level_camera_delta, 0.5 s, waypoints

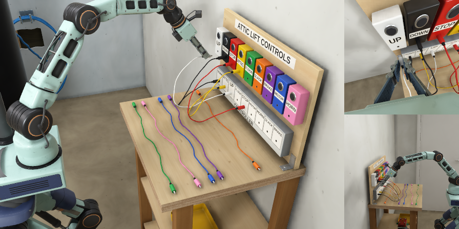R 134 623 1411, 58 79 20, 32 0 -95, 13. Base. Camera 823, 0 55 83, 100 0 0

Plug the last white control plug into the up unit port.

R509501502500500499487
